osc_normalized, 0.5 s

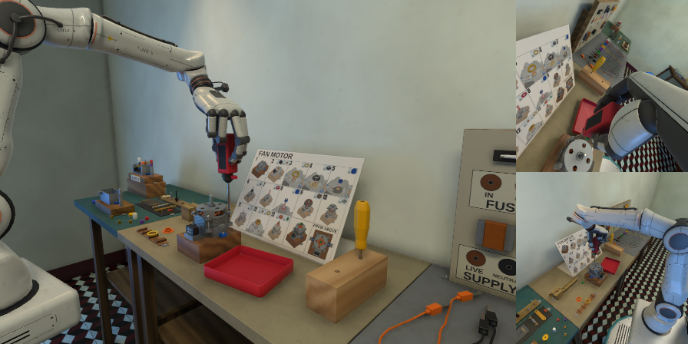R 556 -203 268, -2 -3 -100, -19 -98 3, 35, tips 16 37 176, 34 92 177, 10 96 178, -15 62 79, -32 60 72. Base. Camera -81 -742 366, 81 56 -17, 57 -82 -1

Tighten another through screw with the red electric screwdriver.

[0.004, -0.004, 0.064, -0.002, -0.006, 0.277, 0.71, 0.009, 0.000, 0.001, 0.000, 0.000, 0.000, 0.000, 0.000, 0.000, 0.000, 0.000, 0.000, 0.000, 0.000, 0.000, 0.000, 0.000, 0.000]
